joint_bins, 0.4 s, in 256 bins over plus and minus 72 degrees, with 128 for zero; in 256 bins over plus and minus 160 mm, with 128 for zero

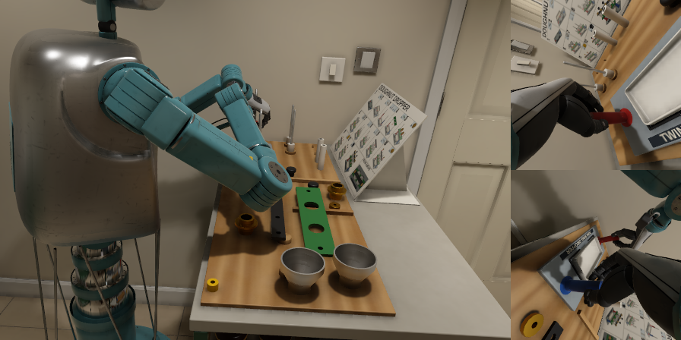R joints 58 18 -62 120 25 -89 4, 468 -4 97, 42 -23 -88, 47 88 -1, 18, tips 16 30 124, 21 62 126, 4 63 125. L joints 49 17 -32 102 4 -96 4, 588 206 100, 13 44 -89, -96 28 -1, 16, tips 16 -29 124, 22 -59 125, 4 -62 125. Torso joints 299. Base. Camera -125 -943 532, 49 77 -41, 86 -51 7

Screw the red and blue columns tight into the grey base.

128 105 124 110 97 91 164 7 128 128 128 128 128 128 128 128 128 123 142 135 135 163 147 95 4 128 128 128 128 128 128 128 128 128 128 128 128 128
